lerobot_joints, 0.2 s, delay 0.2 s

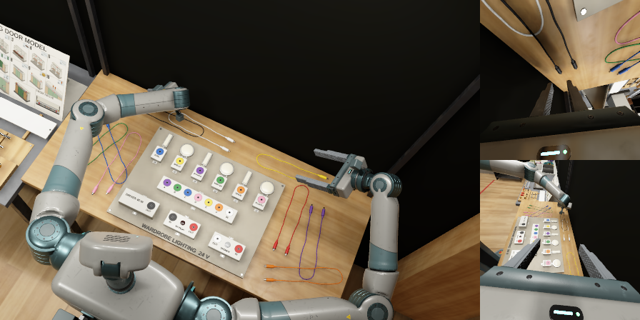R joints 84 64 -64 89 131 -78 -53, 628 -310 388, 14 80 -58, 98 -17 0, 100. L joints 78 25 -98 66 46 -96 -60, 779 373 62, 19 68 -71, -96 28 0, 36. Torso joints 765. Base. Camera -93 -246 1751, 42 9 -90, 42 -90 11
{"right_j1.pos": 84.2, "right_j2.pos": 64.1, "right_j3.pos": -63.8, "right_j4.pos": 89.0, "right_j5.pos": 130.6, "right_j6.pos": -77.5, "right_j7.pos": -52.9, "right_grip.pos": 78, "left_j1.pos": 78.4, "left_j2.pos": 25.1, "left_j3.pos": -98.2, "left_j4.pos": 65.8, "left_j5.pos": 46.0, "left_j6.pos": -95.6, "left_j7.pos": -59.9, "left_grip.pos": 28, "t1.pos": 765.1, "forward.pos": 0.0, "left.pos": 0.0, "turn_left.pos": 0.0}

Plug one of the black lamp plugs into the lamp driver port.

{"right_j1.pos": 84.2, "right_j2.pos": 64.1, "right_j3.pos": -63.8, "right_j4.pos": 89.0, "right_j5.pos": 130.6, "right_j6.pos": -77.5, "right_j7.pos": -52.9, "right_grip.pos": 78, "left_j1.pos": 76.0, "left_j2.pos": 23.6, "left_j3.pos": -100.2, "left_j4.pos": 62.5, "left_j5.pos": 45.5, "left_j6.pos": -91.8, "left_j7.pos": -58.9, "left_grip.pos": 23, "t1.pos": 765.6, "forward.pos": 0.0, "left.pos": 0.0, "turn_left.pos": 0.0}
